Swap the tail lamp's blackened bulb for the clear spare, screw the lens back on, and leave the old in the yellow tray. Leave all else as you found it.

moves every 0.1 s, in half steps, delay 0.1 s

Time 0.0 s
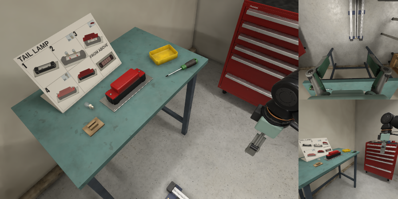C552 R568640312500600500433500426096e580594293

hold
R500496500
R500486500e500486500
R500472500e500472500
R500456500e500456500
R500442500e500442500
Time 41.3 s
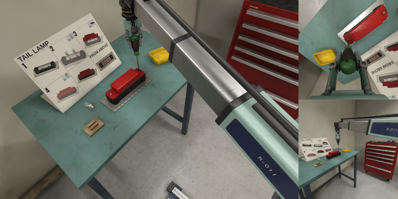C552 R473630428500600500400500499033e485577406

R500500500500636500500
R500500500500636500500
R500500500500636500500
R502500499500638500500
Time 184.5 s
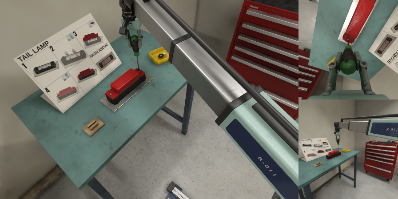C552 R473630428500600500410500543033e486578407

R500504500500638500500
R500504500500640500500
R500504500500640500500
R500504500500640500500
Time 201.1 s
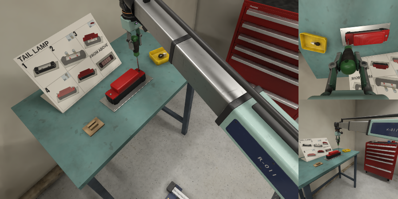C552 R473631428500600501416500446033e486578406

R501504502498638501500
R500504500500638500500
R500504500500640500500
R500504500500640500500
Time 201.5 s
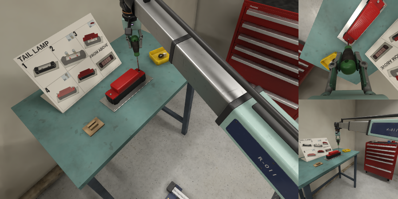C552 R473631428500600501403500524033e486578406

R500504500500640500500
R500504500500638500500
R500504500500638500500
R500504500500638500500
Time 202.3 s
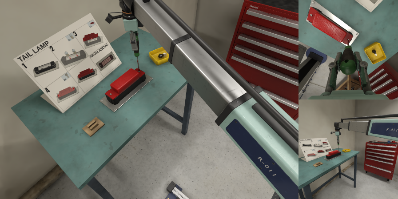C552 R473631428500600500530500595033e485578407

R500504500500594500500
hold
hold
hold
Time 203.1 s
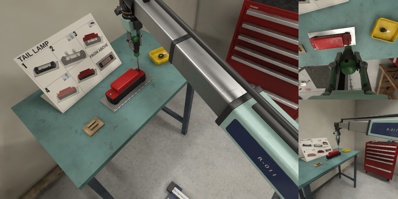C552 R473631428500600500573500568033e485578407

R500494500500494500500
R500494500500454500500
R500494500500410500500
R500498500500376500500
R500500500500364500500
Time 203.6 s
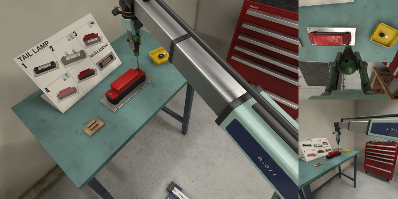C552 R473630428501600500548500588033e485577407

R500500500500362500500
R500500500500362500500
R501500502500362500500
R501500502500360500500
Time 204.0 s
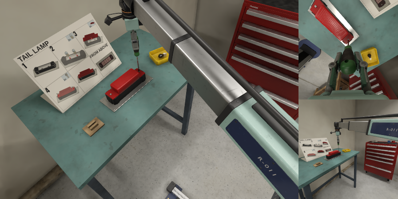C552 R473630428501600500469500595033e485578406

R501500502500360500500
R500500500500360500500
R498500501500360500500
R498498501500360500500
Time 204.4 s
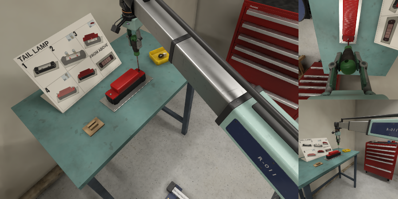C552 R473630428500600501409500541033e486578406

R498498501500362500500
R499498498500362500500
R499500498500360500500
R499500498500368500500
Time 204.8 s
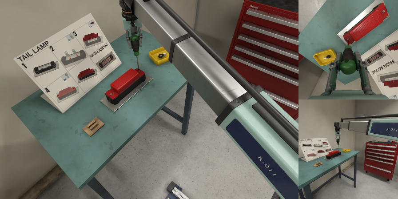C552 R473630428500600500408500461033e486577406

R500504500500406500500
R500508500500458500500
R500508500500530500500
R500506500500588500500
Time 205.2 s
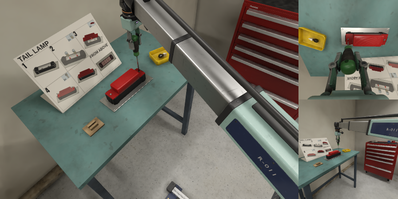C552 R473630428500600500437500422033e486578407

R500504500500624500500
R500504500500638500500
R500504500500642500500
R500504500500642500500
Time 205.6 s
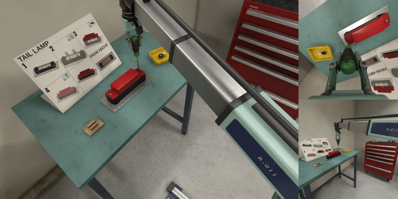C552 R473631428500600501402500480033e485578406

R500504500498642501500
R500504500498636501500
R500504500500598500500
R500504500500554500500
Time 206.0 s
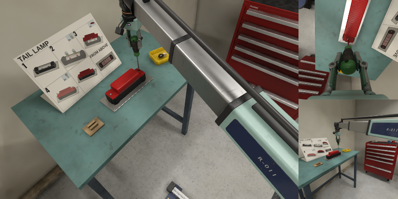C552 R473631428500600500417500556033e485578407

hold
hold
hold
R500502500500494500500
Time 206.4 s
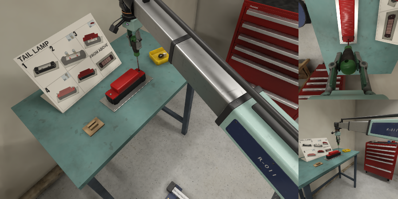C552 R473631428501600500426500567033e485578406

R500500500500486500500
R500494500500484500500
R501488502500488500500
R506476501499494503500
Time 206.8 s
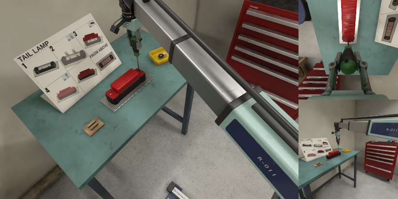C552 R473630428501600501421500561033e485578406

R517468503498500504500
R553476511492510513500
R589492518486518522500
R616514524482524527500
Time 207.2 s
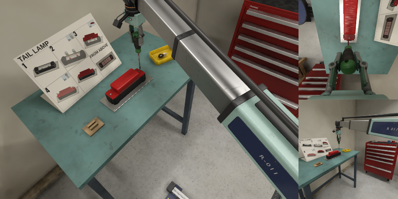C552 R480626429494600497423498564033e495574410

R622532525478526529500
R621544523477528527500
R619552524477528527500
R619552524476528525500
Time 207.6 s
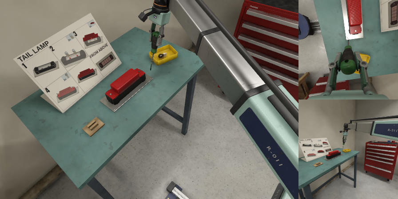C552 R501633433476596486435495576033e523582418

R618554522476526525500
R608554522475522524500
R594554519477520520504
R564554513484514513500
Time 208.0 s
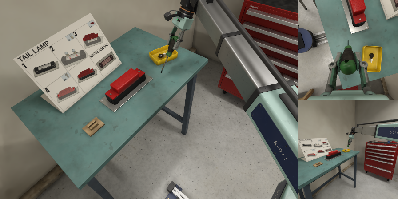C552 R521643438459588477449499586033e547594426

R535552506
R513536501
R503518501
R501504502500500500500
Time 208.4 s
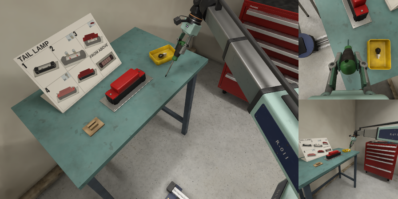C552 R524649438457587476450500587033e553601427

R500500500
hold
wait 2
R501502502
R505506504
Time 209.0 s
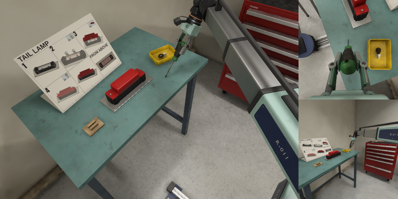C552 R524649438457587476450500587033e553601427

R519516511503500493500
R534528518507500486500
R542538523513500480500
R543542525513500477500
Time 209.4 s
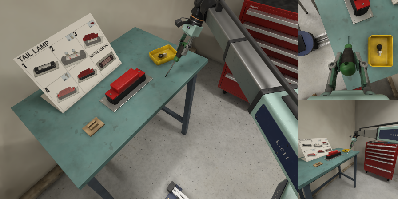C552 R530654441463591479450500587033e554603428

R539544522513500477500
R535546520513500477500
R531548518513500480500
R527548516513500480500
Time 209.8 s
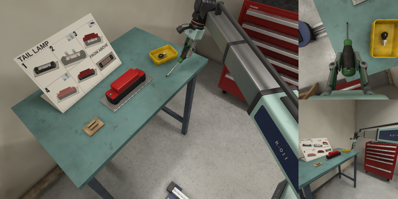C552 R535661444474595485450500587032e554607428

R522546512511500481500
R518546509511500481500
R514544507509500482500
R512544507509500482500
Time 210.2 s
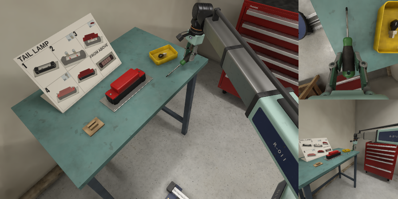C552 R539670446486599492450500587032e551613426

R508540504509500484500
R505538504509500484500
R504534502508500487500
R501532502508500487500
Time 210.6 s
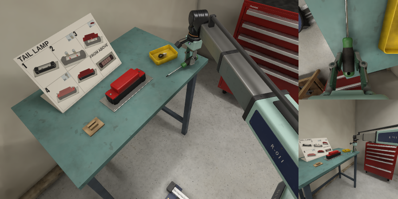C552 R540676447494600497450500587032e548618424

R500528500507500488500
R497522499505500489500
R497514499
hold
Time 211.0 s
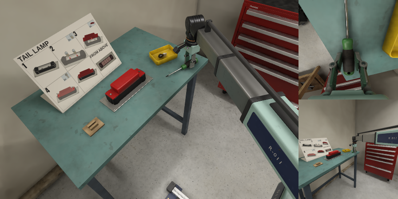C552 R540680447500600500450500587032e545622423

R500502500502500499500
hold
hold
R500502500500500500529
hold
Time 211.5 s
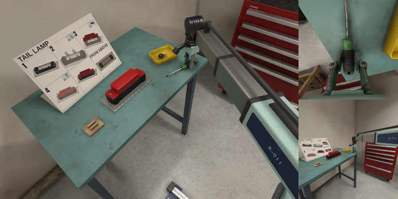C552 R540680447500600500450500587031e545622422

hold
hold
hold
hold
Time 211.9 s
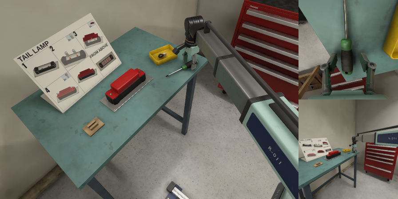C552 R540680447500600500450500587061e545622422

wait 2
R500472500
R500444500500500500517
R500408500
R502386499500500500535
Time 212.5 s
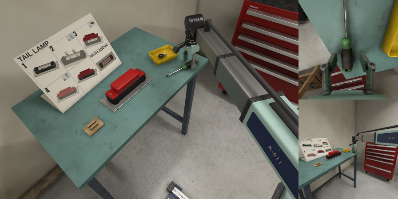C552 R540673447500600500450500587073e545615422

R500372500
R502374499
R500410500
R500454500
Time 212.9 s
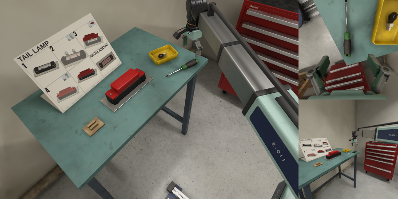C552 R540654447500600500450500587096e545597422

hold
hold
hold
hold
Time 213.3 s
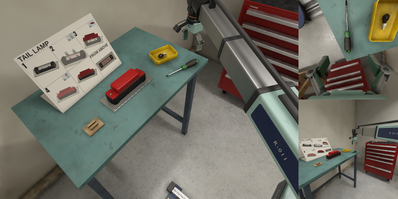C552 R540650447500600500450500587096e545595422

hold
hold
hold
hold
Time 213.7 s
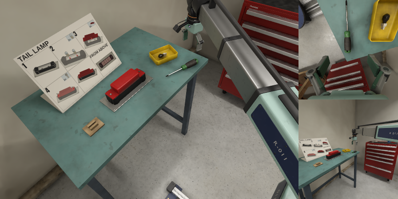C552 R540650447500600500450500587096e545596422

hold
hold
hold
hold
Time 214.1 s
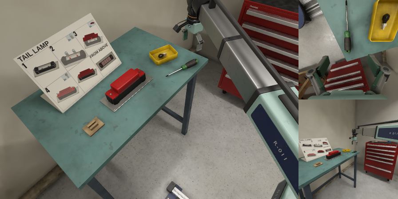C552 R540650447500600500450500587096e545596422

done
